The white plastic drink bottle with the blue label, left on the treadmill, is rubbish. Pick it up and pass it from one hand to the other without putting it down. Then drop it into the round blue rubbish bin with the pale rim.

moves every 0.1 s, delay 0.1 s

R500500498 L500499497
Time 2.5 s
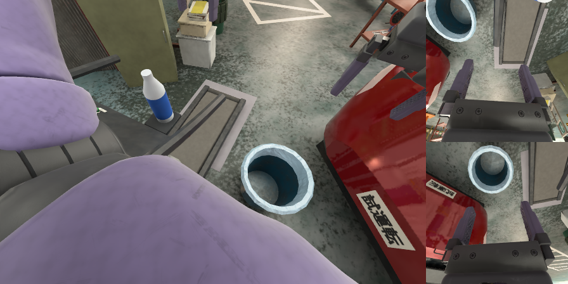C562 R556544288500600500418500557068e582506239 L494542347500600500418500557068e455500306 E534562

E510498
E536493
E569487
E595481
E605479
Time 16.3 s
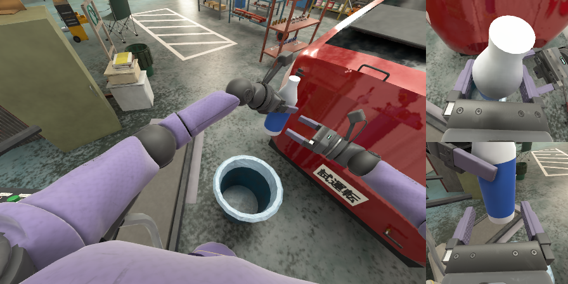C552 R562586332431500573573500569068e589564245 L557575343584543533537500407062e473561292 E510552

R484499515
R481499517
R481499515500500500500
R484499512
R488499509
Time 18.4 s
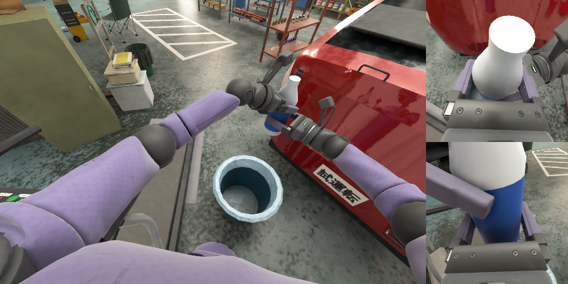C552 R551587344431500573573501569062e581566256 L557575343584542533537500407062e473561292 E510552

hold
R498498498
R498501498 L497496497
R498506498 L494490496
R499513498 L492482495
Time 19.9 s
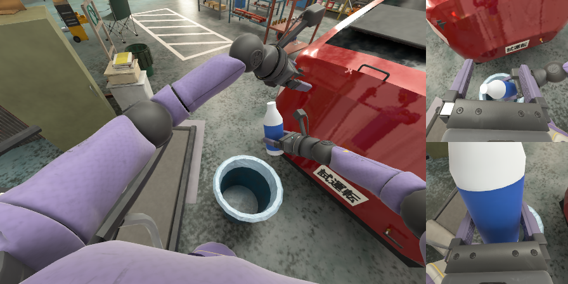C552 R557615343457553573586501551062e582559260 L558554343584543533524525406068e473550296 E510552

R507518494480512490500
R506513495484510492500
R503508496488507495500 L498499496500500500500
R500504496493504497500
hold
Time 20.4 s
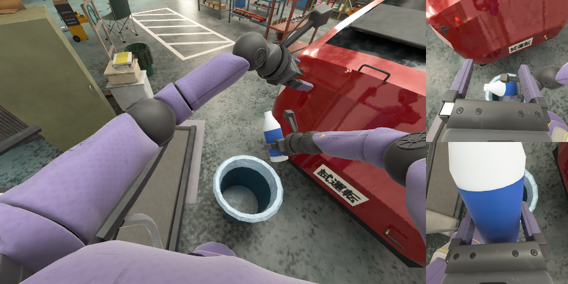C552 R562625342482581556595500531062e571546275 L559554343584543533521531407068e475549295 E510552

hold
R498498497
hold
hold
R498498497500500500500
R498497497 L496499497
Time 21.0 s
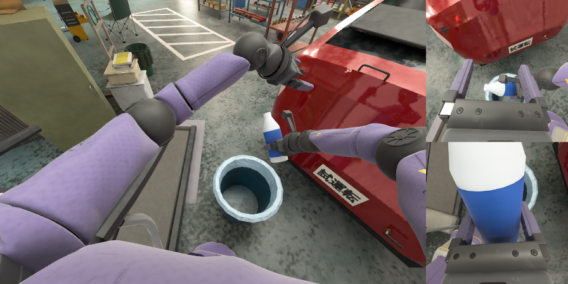C552 R561625342483582555595500531062e570546275 L559554343584543533521531407068e474549295 E510552

R497496497 L494499496
hold
hold
hold
hold
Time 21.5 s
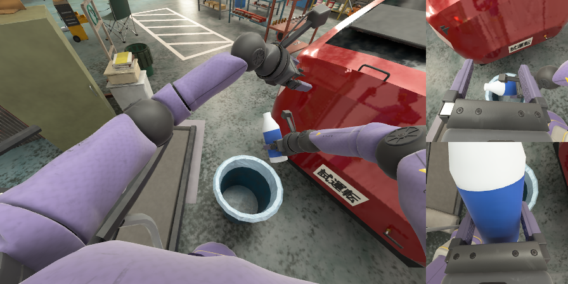C552 R561625341482582554595500531062e570545275 L558554343584543533521531407068e473549295 E510552

R499500497 L498501498
R499504497e499512500 L497506498e505508499
R498509497e500517500 L497511497e507517498
R498514498e499521501 L498516497e508522497
R499519498e498525501 L498520497e508525497
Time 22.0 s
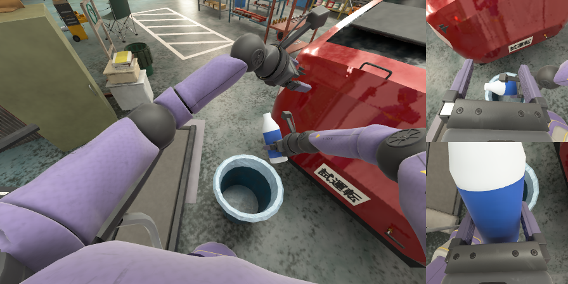C552 R561626341483582555595500530062e571546275 L558554343584543533521531407068e475552295 E510552

R498523498e498529500 L498524498e508527497
R498522498e498529500 L498524498e508527497
R499519498e498525501 L498521497e507524498
R498517497e499523501 L498519497e506521499
R498515497e499521501 L498518498e506520499
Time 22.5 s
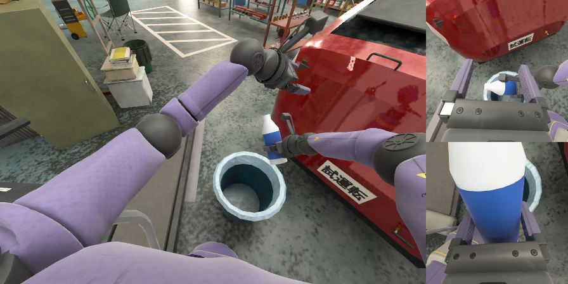C552 R561628340482582554595500531062e571548274 L558556342584543533521531407068e477556293 E510552

R499514498e499521501 L498516497e505519500
R498516498e499523501 L498518497e505519500
R498517498e499523501 L498518498e505519499
R499516498e499521501 L498517498e506519500
R499516498500500500500e499522501 L498519498e505520500
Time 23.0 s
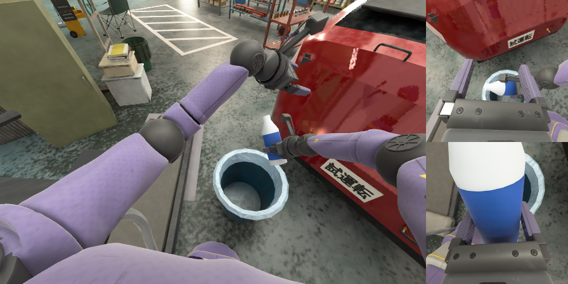C552 R561628340482582554595500530062e571547274 L558556341584543533521531407068e478556292 E510552

R498516497e499522501 L498519498e505520500
R498516497e500521501 L498517497e505519500
R498516498e499522501 L498517497e505519500
R498515498e499521502 L498517498e506519500
R498515498e500520502 L498517498e506519500
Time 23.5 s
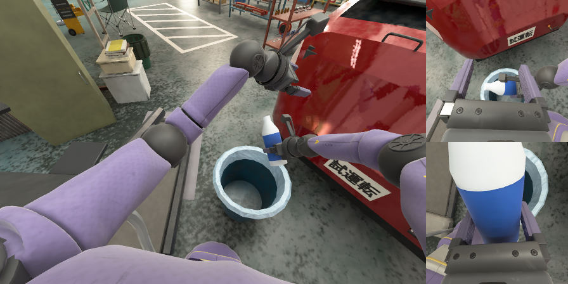C552 R561627339482582554595500530062e571547274 L558556340584543533521531407068e479559290 E510552

R499517498e500522501 L498519498e505520500
R499517498e500522501 L498519498e505520500
R499516498e500520502 L498518498e506520500
R498517498e500521502 L498519497e507521499
R498516498e500521502 L498518498e507520499
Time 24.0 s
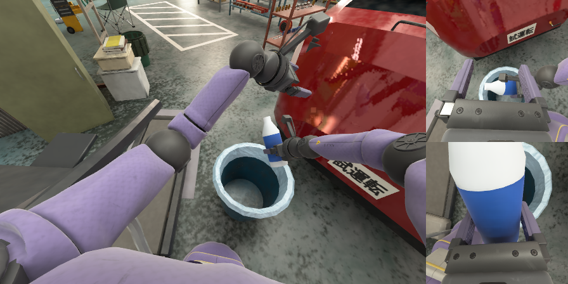C552 R561627337482582554595500530062e572545273 L557556339584543533521531407068e480559288 E510552

R498512498e501517502 L499514498e507517500
R498507498e501512502 L499509498e508514501
R498502498 L498503498e507508500
Le505501499
hold
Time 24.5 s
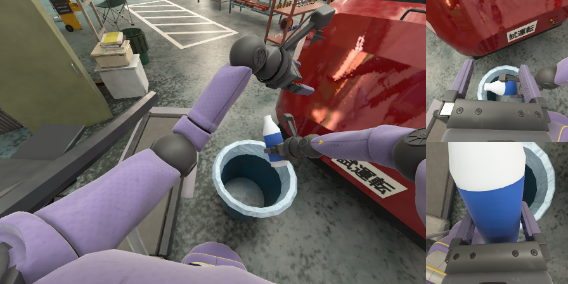C552 R560625336482582554595500530062e572543273 L557553338584543533521531407068e483561286 E510552

hold
hold
hold
R499501498 L498503498
R499508498e500514500 L498510498e501508501
R498516498e500521501 L499518498e502516502
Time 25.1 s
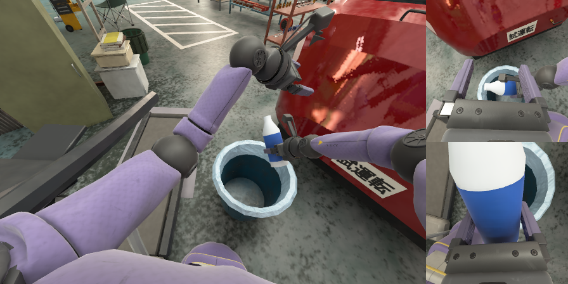C552 R560626336482582554595500531062e572545273 L557554338584542533521531407068e483563286 E510552

R498522498e501526501 L499523499e501520502
R498521498e502527500 L498522499e501520502
R499516498e503522500 L498518498e501519503
R499508498e503513503 L498511497e502515505
Re501505502 L498502497
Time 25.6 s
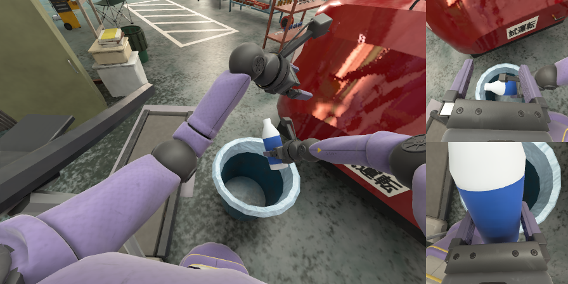C552 R560626335482582554595500531062e573544272 L557555336584543533521531407068e483564285 E510552

hold
hold
hold
hold
hold
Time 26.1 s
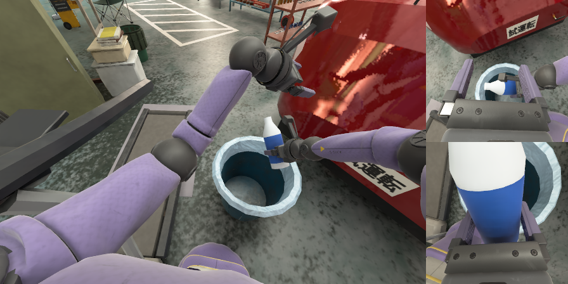C552 R560625334482582554595500531062e573542272 L557553336584543533521531407068e483563285 E510552

hold
Re503506497
Re506509495
Re508511493
Re510513490
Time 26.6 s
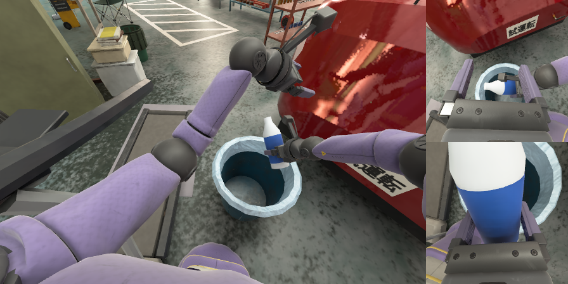C552 R560625335482582554595501531062e575544270 L557553336584543533521531407068e483563285 E510552

Re510516488
Re509518487
Re507519488
R497497497e505519488
R497497498501500500500e502519489
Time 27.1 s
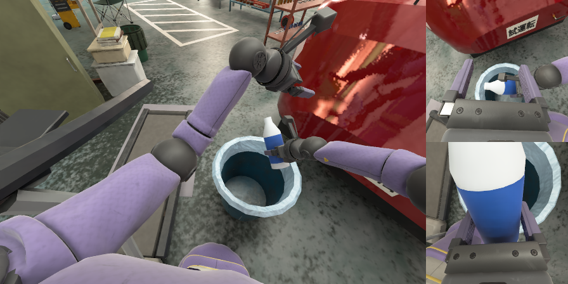C552 R560625334482582554595500531062e580551265 L557553336584543533521531407068e483563285 E510552

Re500519490
Re498520490
R498496498501500500500e497518491
Re496512496
R498497499
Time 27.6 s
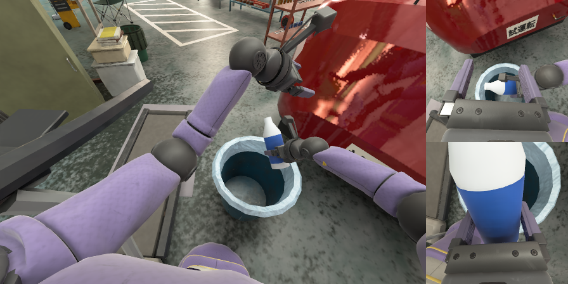C552 R560625334483582554595500531062e581561259 L557553336584543533521531407068e483563285 E510552

hold
hold
hold
R498498498 L498500498
R498501498e498506501 L498504499e504502500
R498507498e498513501 L499509499e506508499
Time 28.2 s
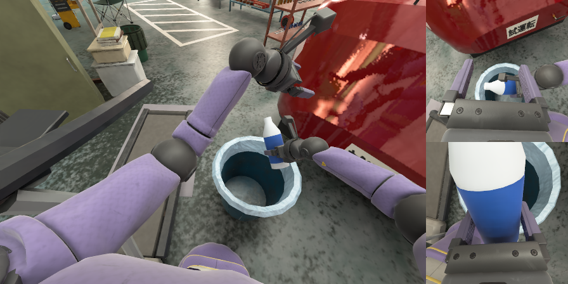C552 R560625334482582554595500531062e580563258 L557554336584543533521531407068e484563285 E510552

R499512498e499518501 L499513498e507514499
R499516498e499522501 L498517499500500500500e507518499
R499520498e498525501 L499521499e506521499
R499524498e496527502 L499525498e506524498
R498521498e498525502 L498523498e505523499
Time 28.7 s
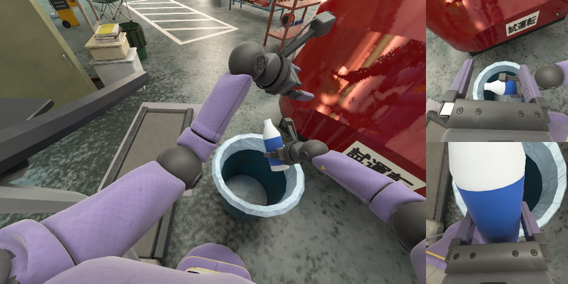C552 R560627333482582554595500531062e580564256 L557555334584543533521530407068e486563282 E510552

R498517498e500523502 L498519498e504520501
R499517498e500522502 L499518498e504519502
R499518498500500500500e499522503 L499519499e504520501
R499517498e500522502 L498518499e504519502
R499517498e500522502 L498519498e504520502
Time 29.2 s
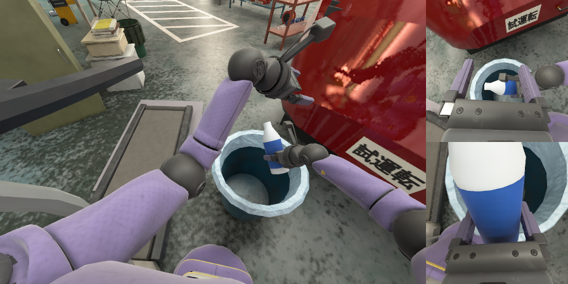C552 R559627330482582554595500531062e580565253 L556556332584543533521531407068e487566279 E510552

R498517499e500522502 L499519498e504520502
R499518499e500523502 L499519499e504520502
R499517498e501523502 L499518499e504520502
R499517498e501523502 L499519498e504520502
R499518498e500523502 L498520498e504521501
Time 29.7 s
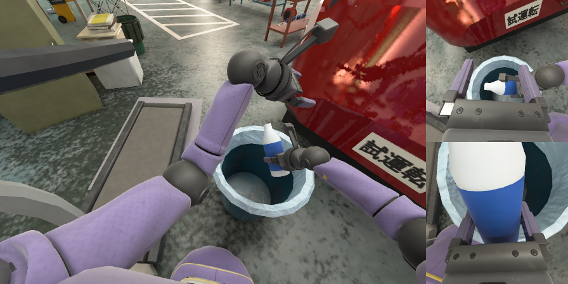C552 R559627327482582554595500531062e581568250 L556555329584543533521531407068e489568276 E510552

R498517499e500522502 L498518499e504520502
R499518499e500523502 L499518499e504520502
R499517499e500523502 L499519499e505520502
R499517498e500523502 L499519498e505520501
R499517498e500523502 L499518498500500500500e504520501
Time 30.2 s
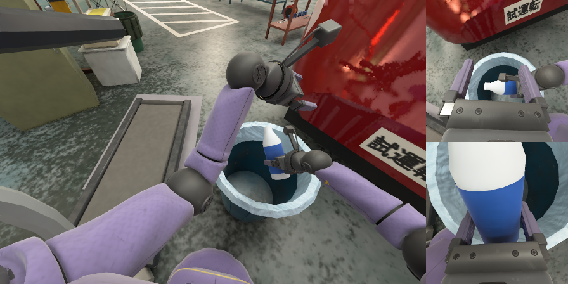C552 R558627324482582554595500531062e581569247 L555555326584543533521531407068e491569273 E510552

R499517499e500523502 L498518499e505520502
R499517499e500524502 L498518499e505520501
R499515499e500524501 L499516498e504520502
R499511499e502522501 L499512498e503518505
R499506499e501517501 L499507498e502512505
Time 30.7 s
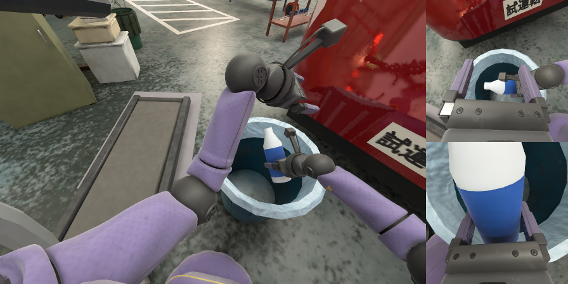C552 R557625321482582554595500531062e582569243 L554554323584543533521530407068e492569270 E510552

Re499509501
hold
hold
hold
hold
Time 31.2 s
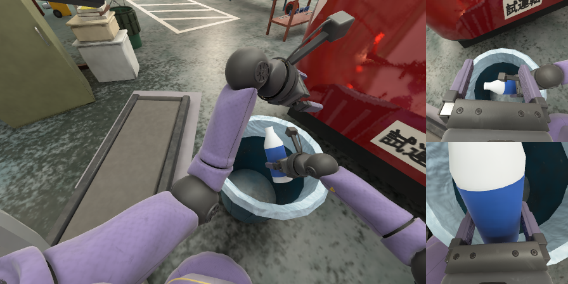C552 R557623320482582554595500531062e582570242 L554552322584543533521531407068e493569270 E510552

R499508502
R499519505
R499529508
R500533509
R500530508
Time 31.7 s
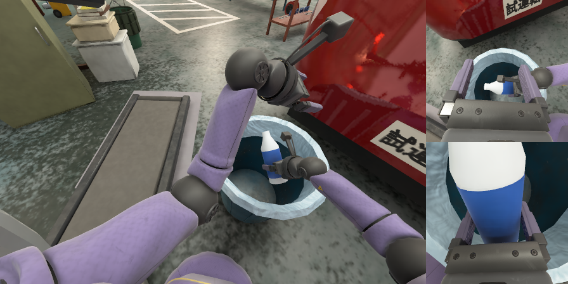C552 R557634324482582554595501531062e577573245 L554552322584543533521530407068e493569270 E510552

R500523505
R500511502
hold
hold
hold
hold
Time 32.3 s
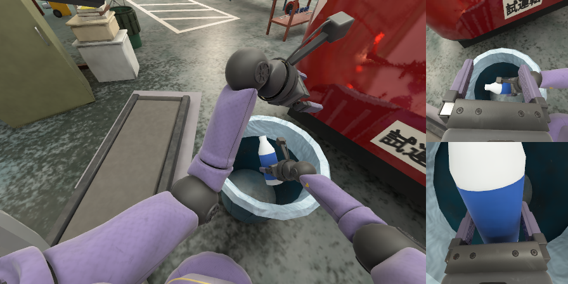C552 R558643326482582554595500531062e569576251 L554552321584543533521530407068e493569270 E510552

hold
hold
R499497499
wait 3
R499497498501500500510
hold
hold
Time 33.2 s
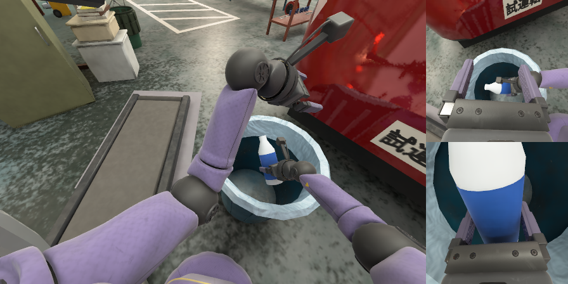C552 R558643326482582554595500531062e569576251 L554552321584543533521530407068e493569270 E510552

R499498497
R499490498502500500500
R499476498505500501500
R499461497511500503500
R500448495517500506500
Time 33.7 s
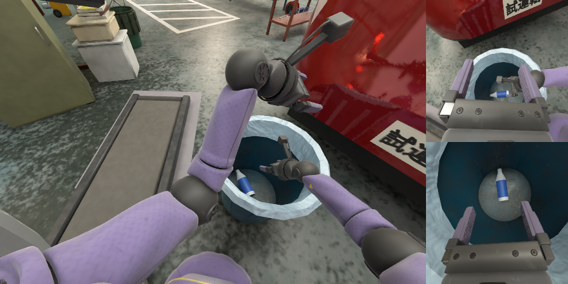C552 R558635326481578559595500531068e576574245 L554552322584543533521530407068e493569270 E510552

R501447492519500507500
R501457491516500505500
R500472493511500504500
R499488496
hold
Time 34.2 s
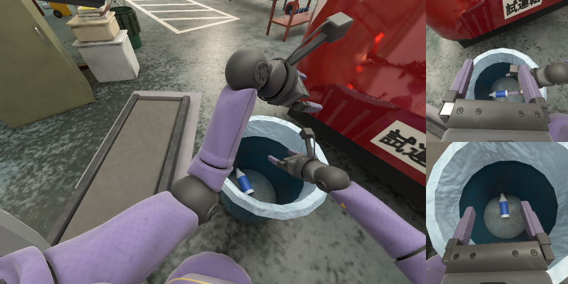C552 R559615323475558577595500530068e584572234 L554552322584543533521530407068e493569270 E510552

hold
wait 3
R499500499
hold
hold
hold
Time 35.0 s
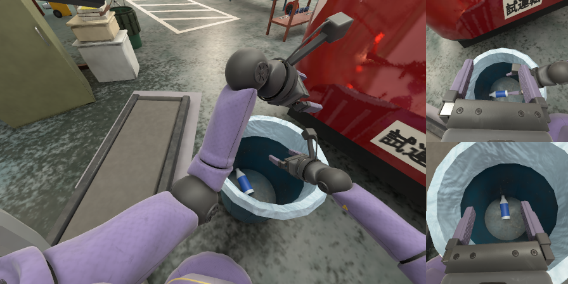C552 R559615323475558578595500530068e585572233 L554552322584543533521530407068e493569270 E510552

hold
hold
hold
hold
hold
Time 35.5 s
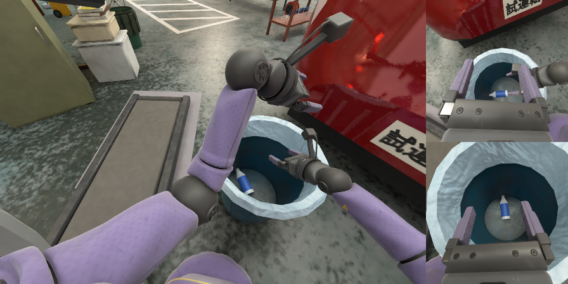C552 R559615323475558578595500530068e585572233 L554552322584543533521530407068e493569270 E510552

hold
hold
hold
hold
hold
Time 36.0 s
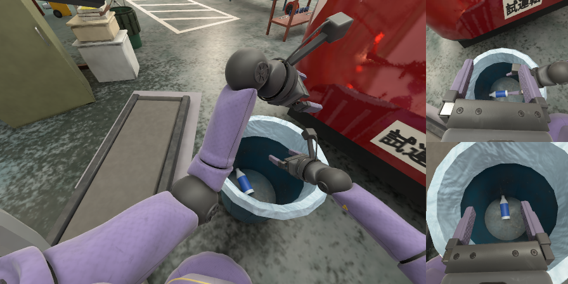C552 R559615323475558578595500530068e585572233 L554552322584543533521530407068e493569270 E510552

done
